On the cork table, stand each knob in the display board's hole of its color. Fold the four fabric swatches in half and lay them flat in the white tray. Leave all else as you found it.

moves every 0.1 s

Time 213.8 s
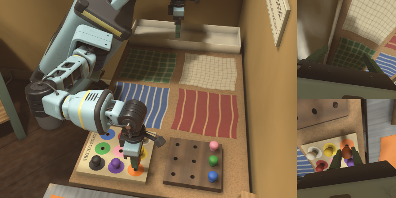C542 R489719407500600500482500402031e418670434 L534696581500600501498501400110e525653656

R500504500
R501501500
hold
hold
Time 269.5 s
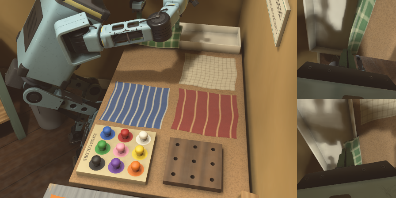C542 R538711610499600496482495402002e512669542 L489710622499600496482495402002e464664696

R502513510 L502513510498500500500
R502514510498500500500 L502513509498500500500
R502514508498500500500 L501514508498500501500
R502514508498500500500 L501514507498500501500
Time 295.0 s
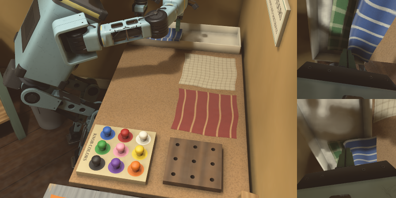C542 R540722620498599489483489402002e510673555 L491720630498599489482489402002e458674705

R502512511497500500500 L502511510498500501500e494506511
R502511512498500500500 L502511512498500500500
R502510512499500500500 L502510512498500500500
R502509513499500500500e496501520 L503509513
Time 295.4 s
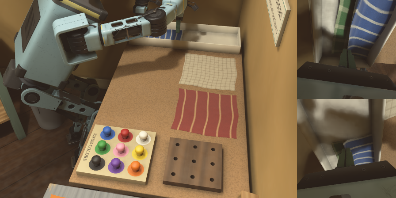C542 R540726624498599486483486403002e508675563 L491724635498599486482486403002e455677710

R502508513498500500500 L503507513499500500500
R502505513 L502506512499500500500
R502505510 L502505510499500500500
R502504508499500500500 L502504508499500500500
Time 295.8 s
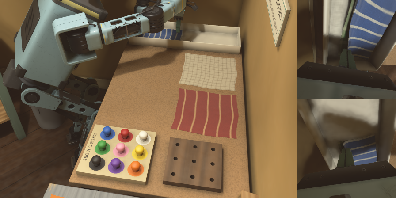C542 R541729630498599484483484403002e506676571 L492728641497599484483484403002e452679714

R501503506 L501502506
R501501504 L501501504
hold
hold
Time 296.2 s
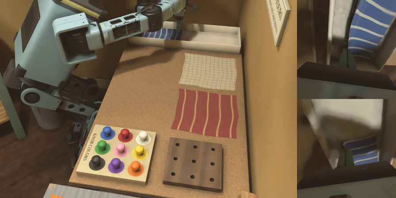C542 R542730632498599483483483403002e504677574 L493728642497599483482483403002e452680715

hold
R500500500500500501520 L500500500500500500520
hold
hold
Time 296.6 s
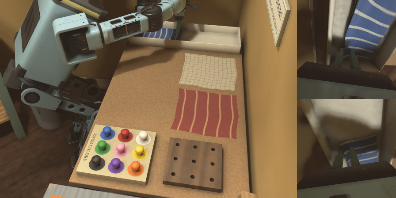C542 R542730632497599483483483403022e504677575 L493729642497599484482483403022e452680715

hold
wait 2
R500500501 L500499502
R500498503 L500498503
R500496505 L501496504
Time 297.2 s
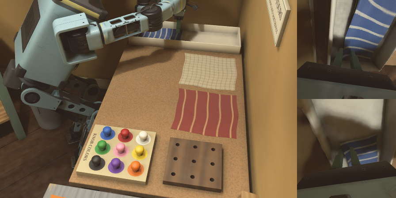C542 R542730632497599483483483403022e504677575 L493728643497599484483483403022e451680715

R501494506 L501495506
R501492506 L501492507
R501489506501500499500 L501489506
R500486504502500499500 L501486504502500500500
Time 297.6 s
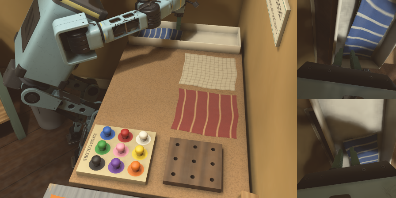C542 R542726635497599484483484403022e502675579 L493725646497599483482483403022e450678717

R500485500502501499503 L500485500503500500503
R500486495503500499500 L499486495503500500500
R499487491504500499506 L498488492504500500503
R498488489504500500500 L499489490505500499500
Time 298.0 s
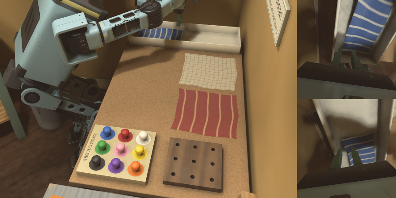C542 R542720633499599489482489402029e504672573 L493718644497599488482488402028e452674714

R497489488504500500503 L498489489504500499504
R497490488504500499500e507493476 L498490489504500499500e507485488
R498490489504500499500e505492476 L498490489504500499500
R498490489504500500500 L497490490503500500500
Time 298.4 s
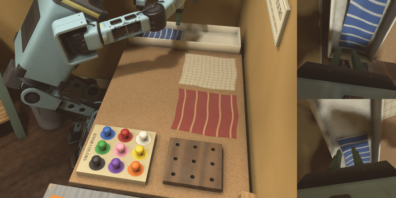C542 R541715628500600495482495402032e507669563 L492714639499600495482495402032e455668708

R498492490503500500504 L497492491503500500504
R499493492502500500500 L499493492503500499500
R499494494502500500500 L499495493
R499496495 L499496496501500500500
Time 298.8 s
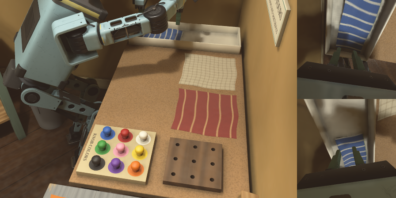C542 R540712625500600499482499402036e509668556 L491710636500600499482499402036e457665704

R500498497501500500500 L500497497501500500500
R500499499
hold
hold
B500499500
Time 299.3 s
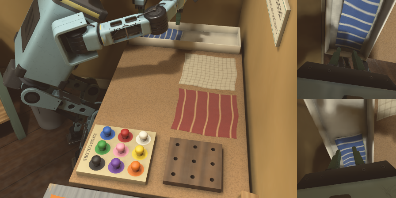C542 R540711624500600500482500402036e509668555 L491710635500600500482500402036e457664703

B501495499
B503490499
L500500499 B504485499
B506481498
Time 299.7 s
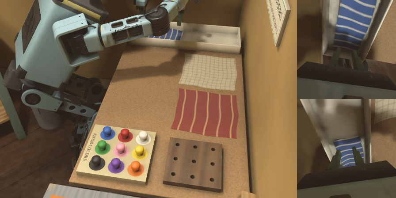C542 R542711620500600500482500402036e511668551 L494710631500600499482499402036e460664700

B507476497
R500500499 B508472497
B509470497
B509468497
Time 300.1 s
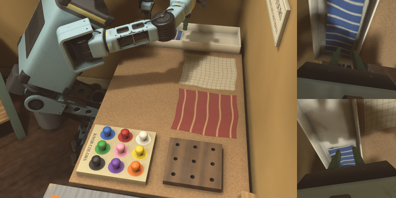C542 R550711608500600500481500402036e518668540 L501710620500600500481500402036e468664689

B510465497
B510464496
R501500499 B510464496
B511464496
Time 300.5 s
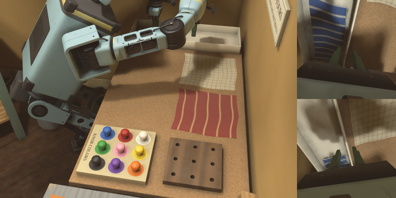C542 R559711593500600500480500402036e526668525 L510710605500600500480499402036e478664674

B510465497
B510467497
B509469497
B508472497
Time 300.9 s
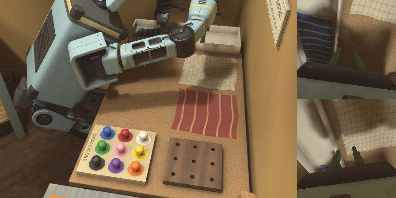C542 R568711579500600500479500402036e534668511 L519710591500600500479500402036e488664661

B507476497
B506480498
B504485499
B503489499
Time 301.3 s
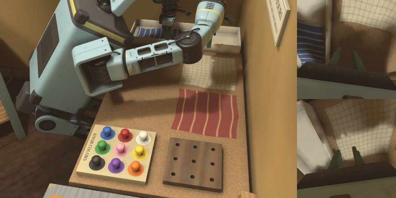C542 R573711569500600500478500402036e539668502 L525710583500600500479500402036e494664652

B502494499
hold
hold
hold
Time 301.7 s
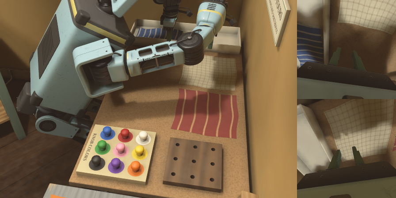C542 R574711568500600500478500402036e540668500 L526710581500600500478500402036e495664651

hold
hold
R502501498 L502501498
R505502496500500500503 L505502495500500500503
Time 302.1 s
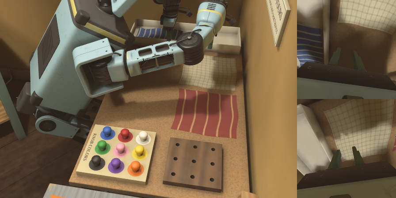C542 R574711568500600500478500402036e540668500 L526710581500600500478499402036e495664650

R509503492 L508503491
R512505488500499500500 L511505488500499500500
R515507485 L515506485
R518508482500499500503 L518507481
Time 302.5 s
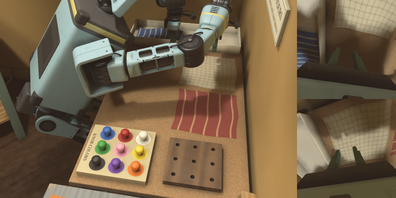C542 R579713563500600500479500402039e541670498 L531712576499600500479499402039e498665645

R521508479 L521509478500499500500
R524509476500499500503 L523510475500499499506
R525510475500498500500 L524510474500499499500
R524512476501498500500 L523511475500498499500e508504469
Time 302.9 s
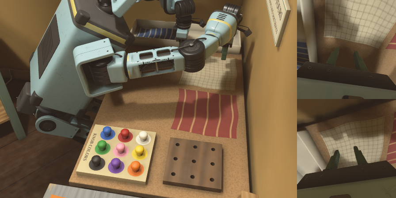C542 R590717553500600500481500402045e541672494 L541716566499600500481500402045e503668632

R521514480 L520514479e506505473
R517516484 L516516483e505506477
R511516490 L510517489500500500500e503507485
R506515495 L506515494e502510493
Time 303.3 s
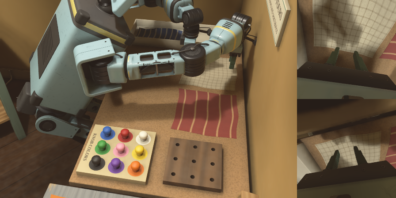C542 R597724545499600500482500402045e542676493 L548723558500600500482500402045e505671621

R503512498 L503512498e501507498
R501508499 L501508500e500504501
R500504500 L500504500
hold
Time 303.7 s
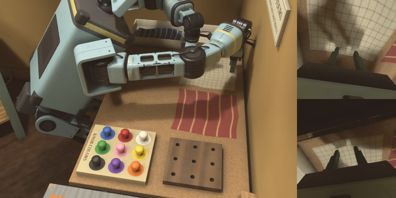C542 R598728545500600500482500402045e542678492 L549727558500600500482500402045e506673621

hold
R500500500
hold
R500501500 L500501500
R500502500 L500502500
R499504500 L499504500
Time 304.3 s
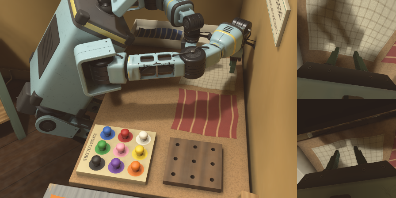C542 R598729545500600500482500402045e542678492 L549727558500600500482500402045e506673621

R499505499 L499505501
R499507499500499499500 L500507501
R498508500 L500508501
R498509500 L499509500
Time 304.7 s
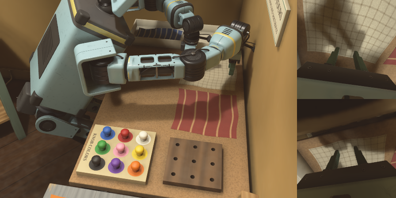C542 R597732545501600500483500401045e542680491 L549730558500600500482500402045e506675621

R499509500 L499509500
R500507500 L500508500
R500505500 L501506500
R500504500 L500504500
